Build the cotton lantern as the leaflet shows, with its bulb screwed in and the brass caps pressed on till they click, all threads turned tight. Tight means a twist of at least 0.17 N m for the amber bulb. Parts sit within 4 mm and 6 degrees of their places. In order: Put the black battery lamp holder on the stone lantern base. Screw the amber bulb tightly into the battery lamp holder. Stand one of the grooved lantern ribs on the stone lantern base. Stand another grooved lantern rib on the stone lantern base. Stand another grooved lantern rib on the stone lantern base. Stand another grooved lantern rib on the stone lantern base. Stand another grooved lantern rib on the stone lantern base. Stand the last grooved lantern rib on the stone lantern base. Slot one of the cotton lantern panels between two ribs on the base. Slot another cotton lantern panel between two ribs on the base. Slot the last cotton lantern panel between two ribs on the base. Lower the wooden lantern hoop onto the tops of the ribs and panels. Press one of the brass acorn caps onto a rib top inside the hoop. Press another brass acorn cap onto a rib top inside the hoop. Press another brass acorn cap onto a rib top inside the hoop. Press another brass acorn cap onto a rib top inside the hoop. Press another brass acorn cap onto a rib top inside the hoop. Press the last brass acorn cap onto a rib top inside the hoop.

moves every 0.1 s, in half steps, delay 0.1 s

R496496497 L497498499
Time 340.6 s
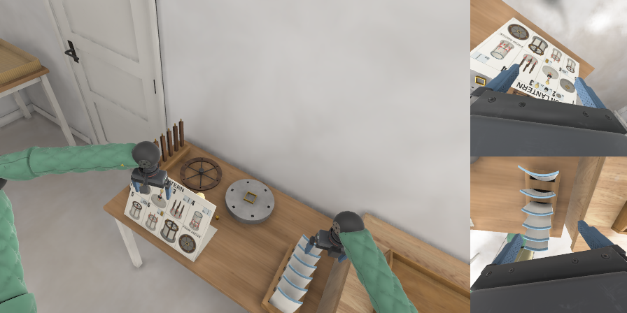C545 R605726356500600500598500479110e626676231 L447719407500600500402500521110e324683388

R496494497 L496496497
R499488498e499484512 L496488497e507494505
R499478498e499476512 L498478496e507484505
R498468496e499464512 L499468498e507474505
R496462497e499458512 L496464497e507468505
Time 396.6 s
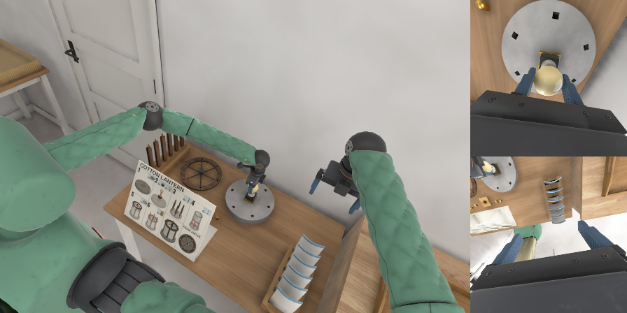C545 R589657368500600500587500450110e570607242 L554771459500600500555500584050e433676469

L499498499500610500500
L497498497500612500500
L496498498500610500500
L496498498500610500500
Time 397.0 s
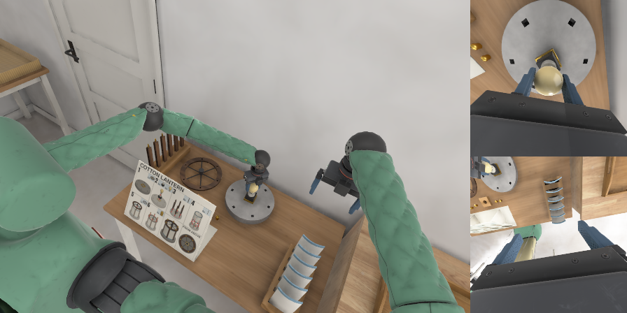C545 R589657368500600500587500450110e570607242 L554771459500600500597500526050e433676469

L496498498500612500500
L496498498500610500500
L496498498500612500500
L496498498500612500500
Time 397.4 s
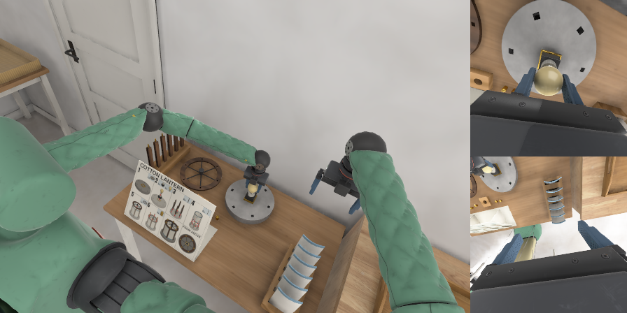C545 R589657368500600500586500450110e570607242 L554771459500600500587500450050e433677469

L496498498500612500500
L496498498500612500500e513510488
L497498500499612501500
L497498500499612501500
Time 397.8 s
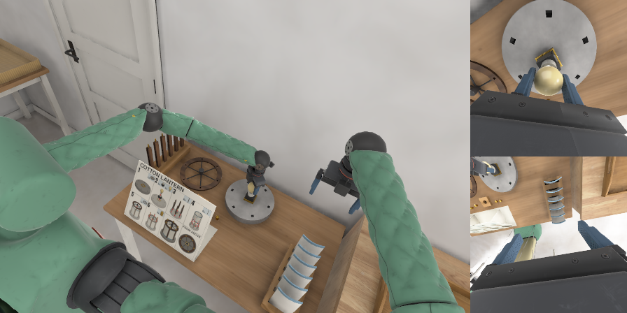C545 R589657368500600500586500450110e570607242 L554771459500600501516501401050e433677469

L496498498500612500500
L496498498500612500500
L496498498499610501500
L496498498499612501500
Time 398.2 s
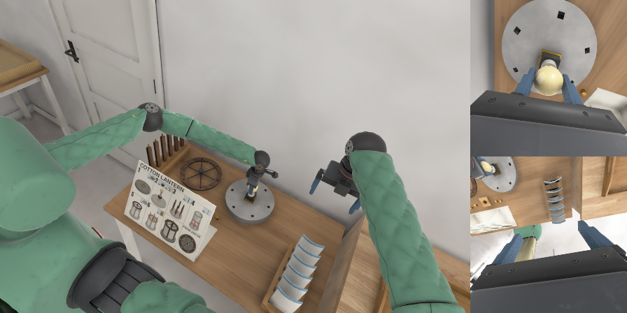C545 R589657368500600500586500450110e570607242 L554771459500600501441501419050e433677469

L496498498499612501500
L496498498499598501500
L494498500499574501500
L494498500500556503500
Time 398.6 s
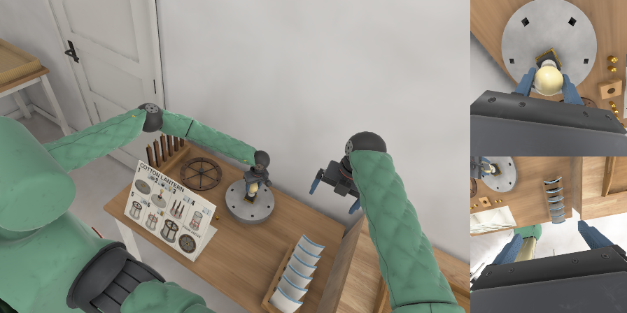C545 R589657368500600500587500450110e570607242 L554771459501600500402501479050e432678469

L494498500500546503500
L496498501500544503500
L496496501501546501500
L496496501501546501500
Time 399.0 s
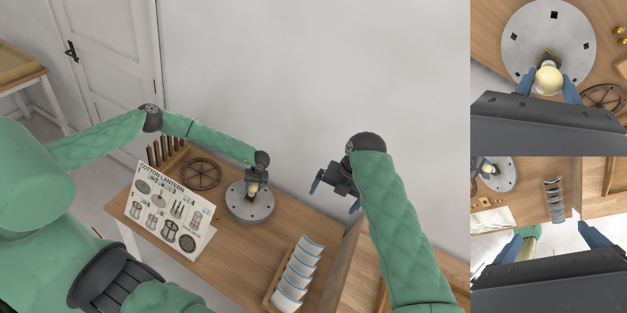C545 R589657368500600500586500450110e570607242 L554771458501600500400501509050e432678469

L496496501501546501500
L496496501500546500500
L496496501500546500500
L496496501501546501500
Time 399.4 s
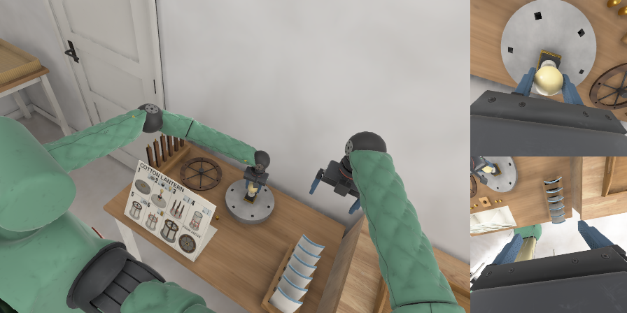C545 R589657368500600500587500450110e570607242 L554771458501600500409501541050e432679469

L496498501501546501500
L496496501501546501500
L496496501501546501500
L496496501501542501500
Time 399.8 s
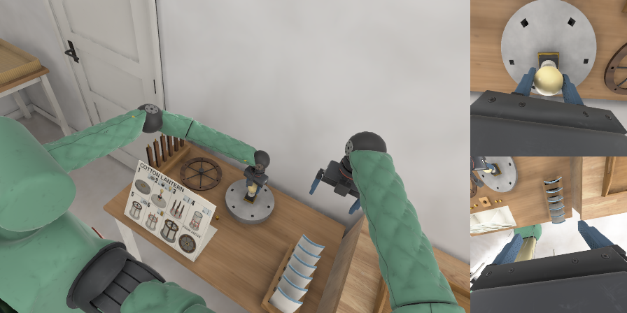C545 R589657368500600500587500450110e570607242 L554772458500600500426501568050e432679469

L496496498500492500500
hold
hold
hold
